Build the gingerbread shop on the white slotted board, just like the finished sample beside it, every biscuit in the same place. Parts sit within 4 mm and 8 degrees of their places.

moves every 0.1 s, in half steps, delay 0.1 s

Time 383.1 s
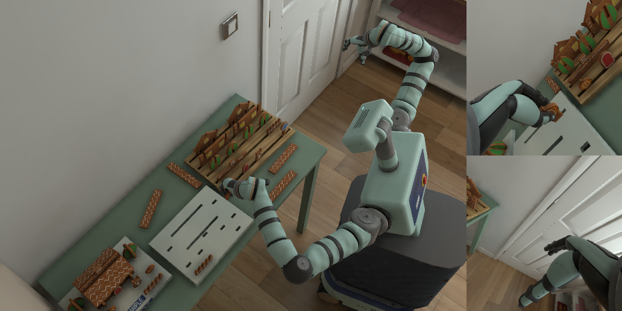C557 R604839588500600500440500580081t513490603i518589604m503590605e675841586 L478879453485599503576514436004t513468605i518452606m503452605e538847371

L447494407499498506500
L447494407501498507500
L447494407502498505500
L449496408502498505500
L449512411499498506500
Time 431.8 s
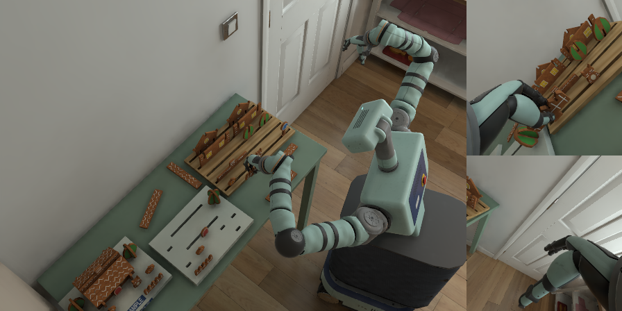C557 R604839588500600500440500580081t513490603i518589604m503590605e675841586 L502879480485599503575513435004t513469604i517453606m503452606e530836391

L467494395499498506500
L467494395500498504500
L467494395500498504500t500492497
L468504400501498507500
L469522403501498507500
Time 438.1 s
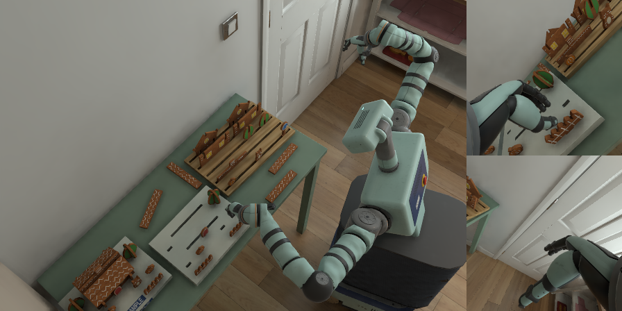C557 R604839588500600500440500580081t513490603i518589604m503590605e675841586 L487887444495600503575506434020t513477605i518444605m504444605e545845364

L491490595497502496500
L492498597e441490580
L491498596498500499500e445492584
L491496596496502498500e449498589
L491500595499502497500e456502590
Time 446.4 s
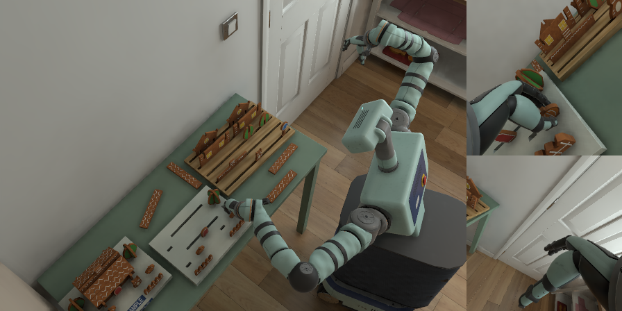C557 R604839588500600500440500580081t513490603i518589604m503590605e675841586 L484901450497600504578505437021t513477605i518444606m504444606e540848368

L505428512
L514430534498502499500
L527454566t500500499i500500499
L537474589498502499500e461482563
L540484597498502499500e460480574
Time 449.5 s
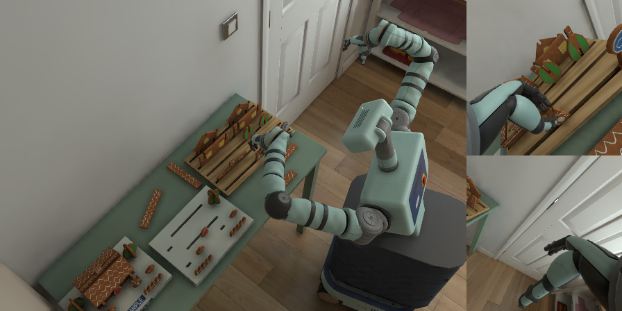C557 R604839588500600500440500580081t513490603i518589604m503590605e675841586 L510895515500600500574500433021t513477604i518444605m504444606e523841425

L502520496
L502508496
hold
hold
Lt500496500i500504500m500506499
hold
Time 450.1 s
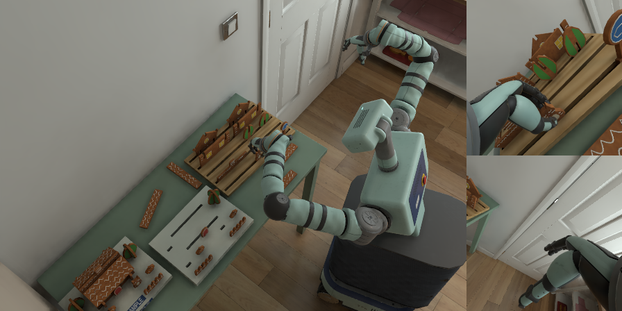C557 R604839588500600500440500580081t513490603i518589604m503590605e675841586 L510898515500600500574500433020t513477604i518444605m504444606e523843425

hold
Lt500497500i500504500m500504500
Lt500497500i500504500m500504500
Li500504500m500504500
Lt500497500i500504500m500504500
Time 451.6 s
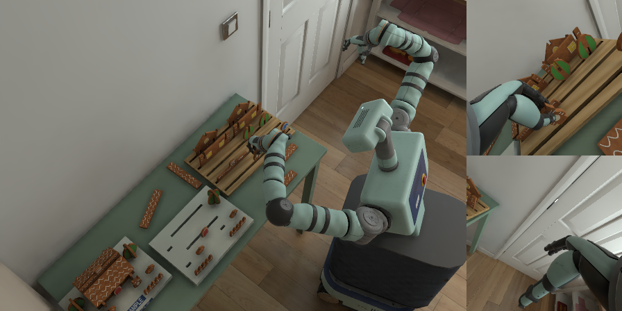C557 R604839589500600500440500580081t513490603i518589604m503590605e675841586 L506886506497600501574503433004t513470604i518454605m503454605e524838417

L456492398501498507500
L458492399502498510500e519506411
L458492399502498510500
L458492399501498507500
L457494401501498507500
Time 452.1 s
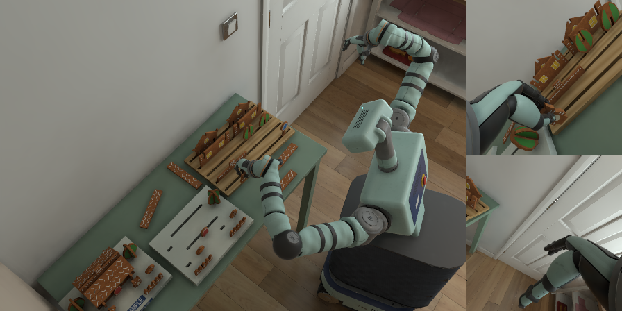C557 R604839588500600500440500580081t513490603i518589604m503590605e675841586 L492884476488599503575511435004t513470604i518454605m503454605e530841386

L457492401500498509500
L457492401500496509500
L459492402501496507500
L459492402503498508500
L462504408502498510500
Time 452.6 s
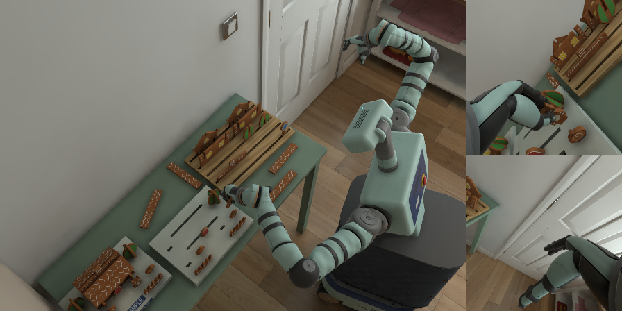C557 R604839588500600500440500580081t513490603i518589604m503590605e675841586 L479883449480598504575518437004t513470604i518454605m503454605e542845367

L468526423
L479538449500498504500
L491536478
L500524496
L502510501
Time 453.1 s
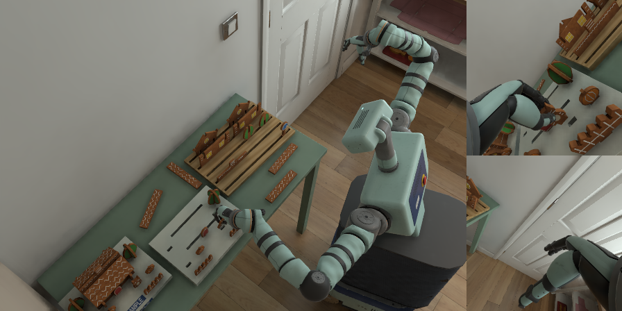C557 R604839588500600500440500580081t513490603i518589604m503590605e675841586 L474891437476597504575521437004t513470604i518454605m503454605e547847362

Lt499493498
hold
hold
hold
hold
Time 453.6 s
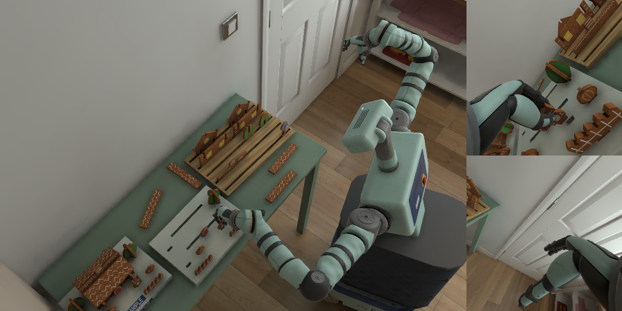C557 R604839588500600500440500580081t513490603i518589604m503590605e675841586 L474892437476597504575521437004t513471604i518454605m503454605e547847362

L504496502
hold
L502496501
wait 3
L504500500498504504500
L507504499497508505500
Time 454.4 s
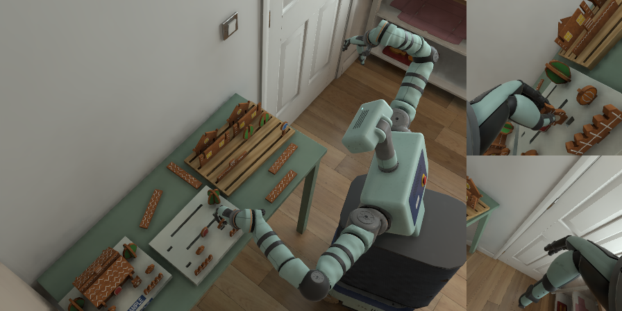C557 R604839588500600500440500580081t513490603i518589604m503590605e675841586 L474892437476597504575521437004t513471604i518454605m503454605e547847362

L510504498498508504500
L512502499
L512502499
L510504498
L507502499
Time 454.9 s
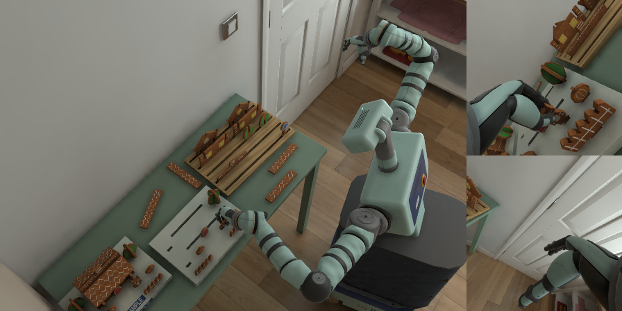C557 R604839588500600500440500580081t513490603i518589604m503590605e675841586 L476893438474596504571522434004t512471604i518454605m503454605e548847361

L504500500
L498500499499500493500
L493500501497500485500
L490498502496500482500
L488498501497502480500
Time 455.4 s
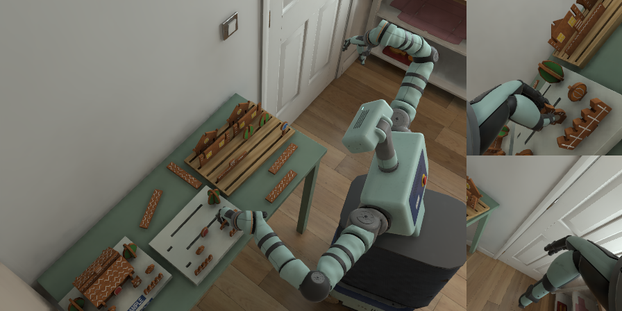C557 R604839588500600500440500580081t513490603i518589604m503590605e675841586 L476895438481598502573515433004t512471604i518454605m503454605e545847363

L487498502496502478500e475492527
L490498502498500478500
L495502502499500488500
L500508500t501492498
L501506498
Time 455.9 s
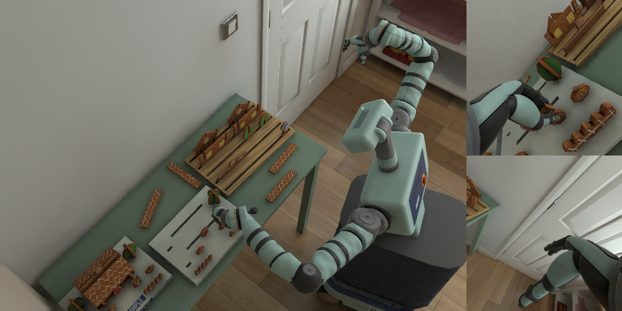C557 R604839588500600500440500580081t513490603i518589604m503590605e675841586 L474896438497600500574502432004t512471604i518454605m503454605e541847367

L503504499
L503502499
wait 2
Lt500495498i500503499m500502499
Lt500499500i500501500m500501500
Lt500501500i500499500m500499500
Lt500501500i500498500m500498500
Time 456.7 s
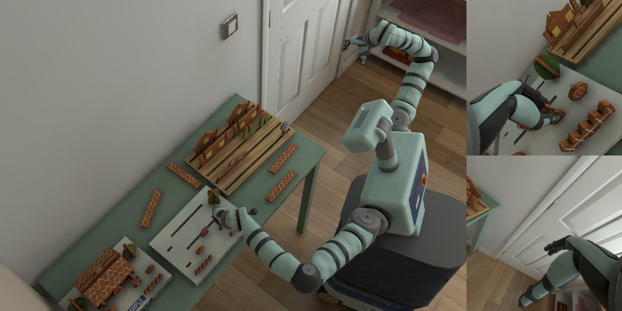C557 R604839588500600500440500580081t513490603i518589604m503590605e675841586 L474897438497600500574502432005t512472604i518454605m503454605e541847367

Lt500502500i500498500m500497500
Lt500502500i500497500m500497500
Lt500506500i500493500m500492500
Lt500504500
hold
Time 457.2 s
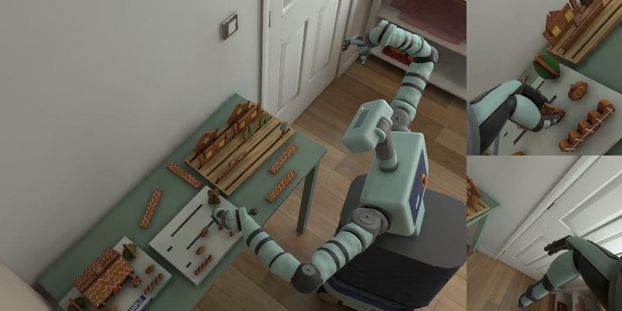C557 R604839588500600500440500580081t513490603i518589604m503590605e675841586 L474898438497600500574502432017t512477604i518447605m503447605e541847367

hold
L503492499
L503480499
L505462503
L517444515500498500500
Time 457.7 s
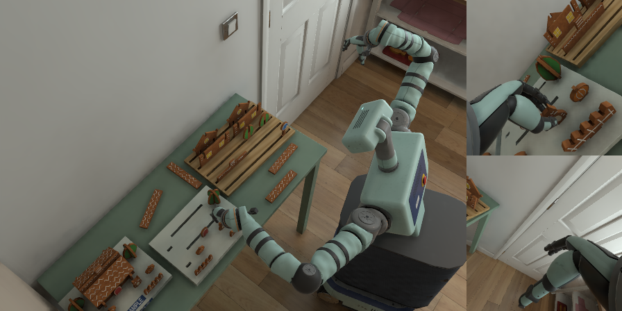C557 R604839588500600500440500580081t513490603i518589604m503590605e675841586 L474893438497600500574502432020t512477604i518445605m503445605e542846367

L534438534500496500500
L556454554501496498500
L568472569499494497500
L574478574498494499500
L576480575500494500500
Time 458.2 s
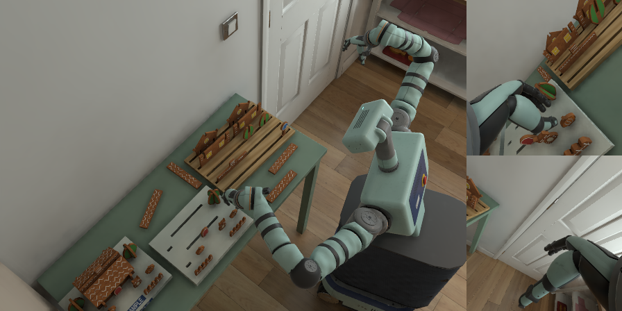C557 R604839588500600500440500580081t513490603i518589604m503590605e675841586 L489883454498600499577502436020t512477604i518445605m503444605e539842371

L576480575501494498500e476476546
L575480573501494498500e478470552
L575482573501494498500e477468562
L574482574501494498500
L574480574501494498500
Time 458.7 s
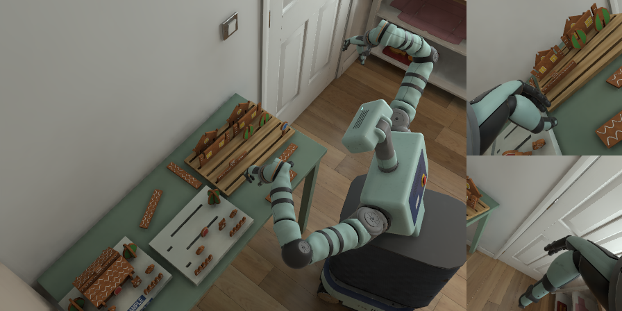C557 R604839588500600500440500580081t513490603i518589604m503590605e674841586 L507879473498600499580501441020t512477604i518445605m503444605e535836382

L577480574501494498500
L577482574501494498500
L575482573501494498500
L573480572501494498500
L572486569503494499500
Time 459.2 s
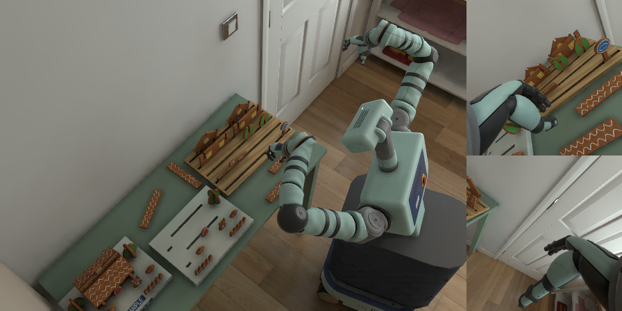C557 R604839588500600500440500580081t513490603i518589604m503590605e675841586 L530874496499600499584500446020t512477604i518445605m503444605e533822411

L566500564503494499500
L553514550501496498500
L529524526
L511524506
L502512496
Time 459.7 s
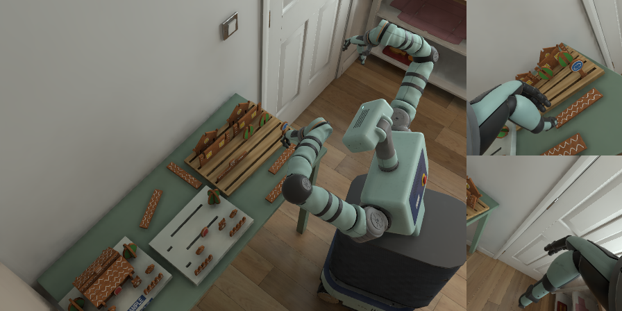C557 R604839589500600500440500580081t513490603i518589604m503590605e674841586 L541878508500600499586500449020t512477604i518445605m503444605e536818426

hold
hold
hold
L501498498
hold
L500498496
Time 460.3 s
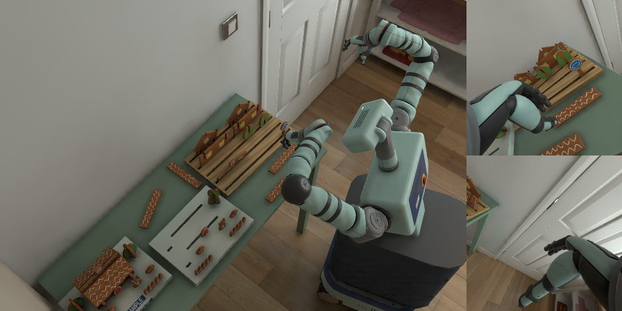C557 R604839589500600500440500580081t513490603i518589604m503590605e675841586 L541879508500600500586500449020t512477604i518445605m503444605e536819427

hold
L502498496
hold
hold
B502499498
B510498486
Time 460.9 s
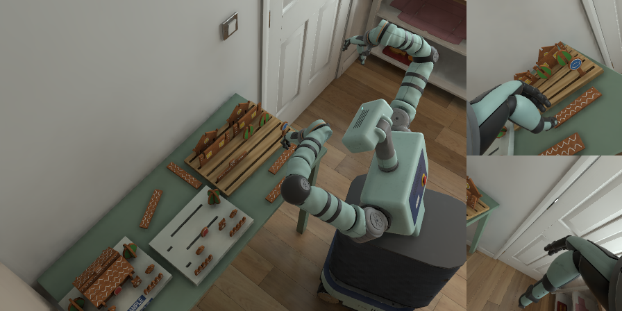C557 R604839588500600500440500580081t513490603i518589604m503590605e675841586 L541879507500600500586500449020t512477604i518445605m503444605e535819427

L500498500500498500500 B523495469
B535492454
B540491447
B539491448
B532492458
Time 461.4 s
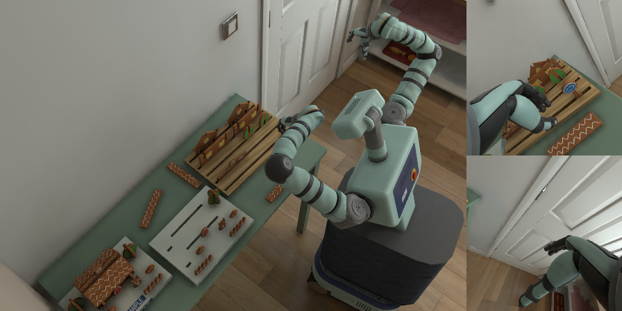C557 R610840605500600499453501588081t513490603i518589604m503590605e681841592 L536880534501600499578499437020t512477604i518445605m503444605e518819458

B519496475
hold
hold
hold
hold
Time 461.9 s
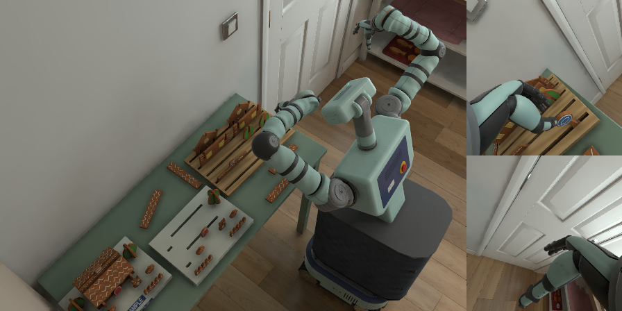C557 R615839610500600500458500591081t513490603i518589604m503590605e684841593 L537878544500600500574500432020t512477604i518445605m503444605e514818466

hold
hold
hold
hold
hold
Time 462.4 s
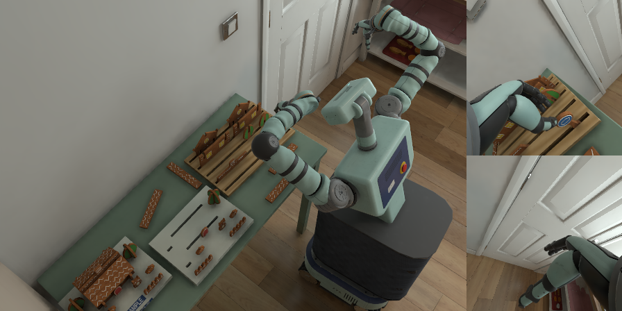C557 R615839611500600500458500591081t513490603i518589604m503590605e683841593 L536879545500600500574500433020t512477604i518445605m503444605e514818467

hold
L501490498
L499486497
L499504497
L499526497
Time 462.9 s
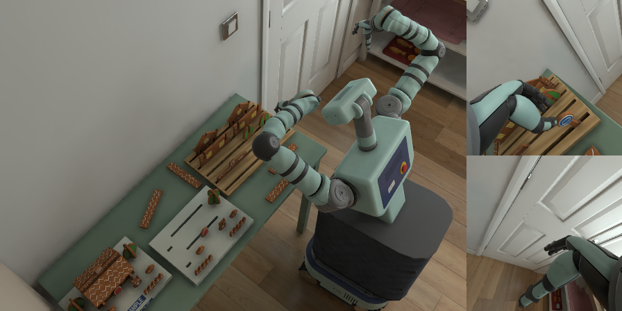C557 R615839610500600500458500591081t513490603i518589604m503590605e683841593 L536878544500600500574500433020t512477604i518445605m503444605e514818466

L499530497
L501520498
L501508498
L502500496502500501500
hold
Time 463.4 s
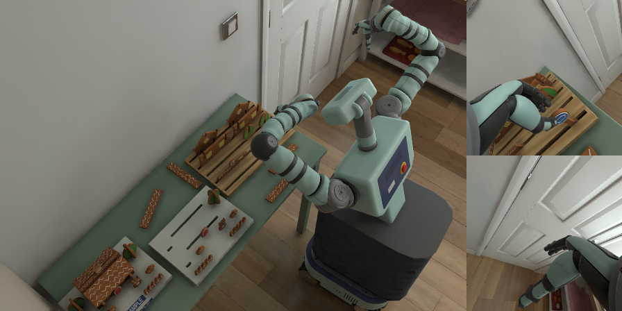C557 R615839610500600500458500591081t513490603i518589604m503590605e683841593 L536884545500600500574500433020t512477604i518445605m503444605e513820468

hold
hold
hold
L501506498
L501516498
L499528497
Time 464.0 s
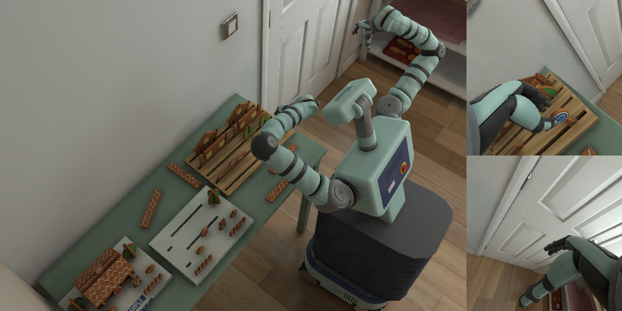C557 R615839610500600500458500591081t513490603i518589604m503590605e683841593 L536885544500600500574500433020t512477604i518445605m503444605e513821468

L499536497
L501530498
L502520496
L502508496
hold
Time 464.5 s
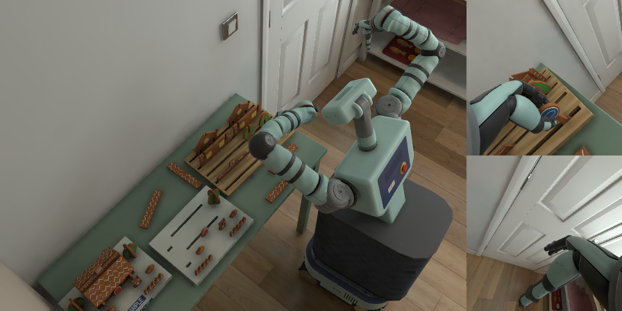C557 R615839610500600500458500591081t513490603i518589604m503590605e683841593 L536893545500600500574500433020t512477604i518445605m503444605e511824471

hold
L499498497t500497500i500502500m500503500
Lt500495500i500504500m500505500
Lt500495500
Lt500495500i500504500m500505500
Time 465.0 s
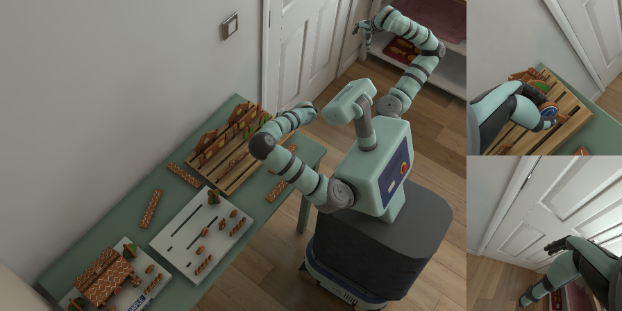C557 R615839610500600500458500591081t513490603i518589604m503590605e683841593 L536893545500600500574500433012t512473604i518448605m503448605e511825471

Lt500495500i500504500m500505500
Lt500496500i500504500m500505500
Lt500495500i500505500m500506500
Lt500500499i499505500m501501500
Lt501495498i499502499m501501499
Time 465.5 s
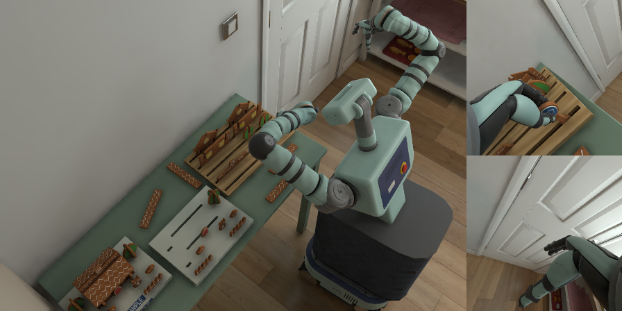C557 R615839610500600500458500591081t513490603i518589604m503590605e683841593 L536893545500600500574500433005t512470605i518452606m503453606e511825471

Lt501490497i499503498m501502498
L502496496t501489497
L502490496i500504498m500503498
L501482498t500492497i500505498m500504498
L501474498
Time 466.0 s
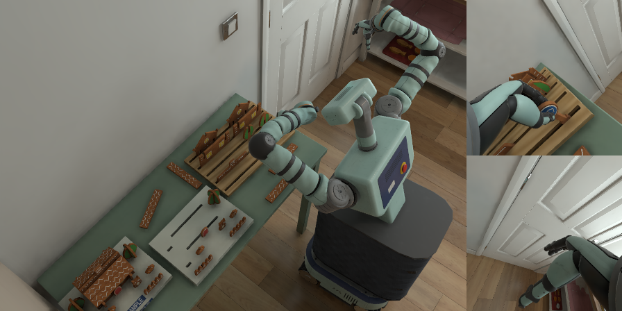C557 R615839610500600500458500591081t513490603i518589604m503590605e683841593 L536892545500600500574500433004t513469604i518452605m504453605e512824471

L500466496
L496446491
L490428481
L475428458
L460438434499500502500
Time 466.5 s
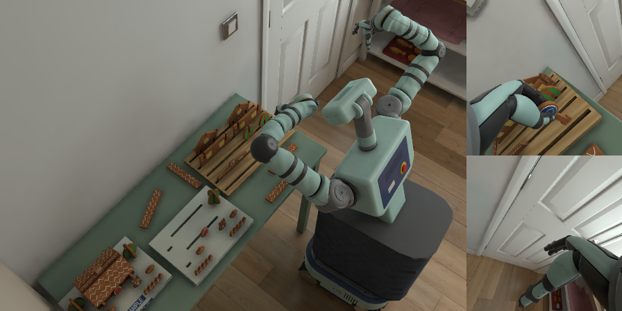C557 R615839610500600500458500591081t513490603i518589604m503590605e683841593 L534879542500600501574501433004t513469604i518452605m504453605e513819465

L450460418500500504500
L445484411500498504500
L442494407500498504500
L442496407500498504500
L442496407499498506500
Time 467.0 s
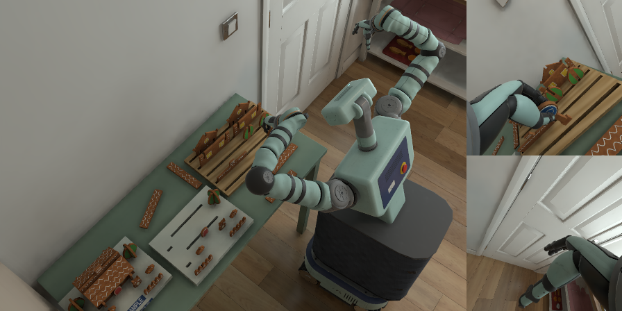C557 R615839610500600500458500591081t513490603i518589604m503590605e683841593 L518872516496600502574504433004t513469604i518452605m504453605e508824430

L443496405
L443496405498498504500
L442496407500498504500
L442496407499498506500
L442496407
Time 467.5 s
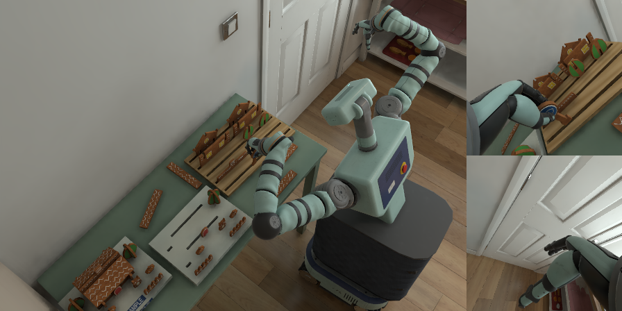C557 R615839610500600500458500591081t513490603i518589604m503590605e683841593 L502871491491600503575508434004t513469604i518452605m504453605e516839400

L442496407498498504500
L444496408500498504500
L444496408499498506500e554546444
L444496408499498506500e548548455
L443496410500498504500
